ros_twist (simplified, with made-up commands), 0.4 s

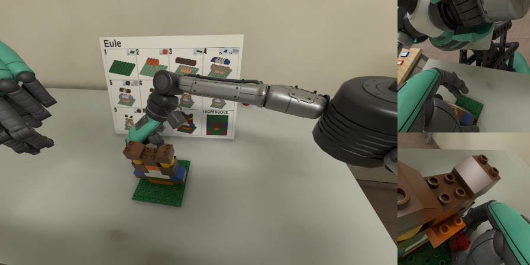R 426 195 26, -9 -5 -99, -48 88 1, 28, tips 15 24 124, 24 67 125, 6 67 124, -10 43 56, -22 42 51. L 340 299 222, 0 -1 -100, 64 77 0, 54, tips 15 -12 124, 24 -81 125, 6 -81 125, -10 -40 66, -21 -39 60. Base. Head 8 30. Camera 222 13 381, 66 12 -74, 13 -99 -4

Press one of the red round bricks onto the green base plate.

right_twist: {linear: {x: 0.002, y: 0.001, z: 0.105}, angular: {x: 0.00, y: 0.00, z: -0.04}}
right_gripper: {position: 0.052}
right_thumb: {thumb_x: 0.000, thumb_y: -0.030, thumb_z: 0.000}
right_index: {index_x: 0.000, index_y: 0.034, index_z: 0.000}
right_middle: {middle_x: 0.000, middle_y: 0.035, middle_z: 0.001}
right_ring: {ring_x: 0.000, ring_y: -0.005, ring_z: 0.011}
right_little: {little_x: 0.000, little_y: -0.001, little_z: 0.009}
left_twist: {linear: {x: 0.000, y: 0.000, z: 0.000}, angular: {x: 0.00, y: 0.00, z: 0.00}}
left_gripper: {position: 0.054}
left_thumb: {thumb_x: 0.000, thumb_y: 0.000, thumb_z: 0.000}
left_index: {index_x: 0.000, index_y: 0.000, index_z: 0.000}
left_middle: {middle_x: 0.000, middle_y: 0.000, middle_z: 0.000}
left_ring: {ring_x: 0.000, ring_y: 0.000, ring_z: 0.000}
left_little: {little_x: 0.000, little_y: 0.000, little_z: 0.000}
cmd_vel: {linear: {x: 0.000, y: 0.000}, angular: {z: 0.000}}
head: {pan: 0.00, tilt: 0.00}
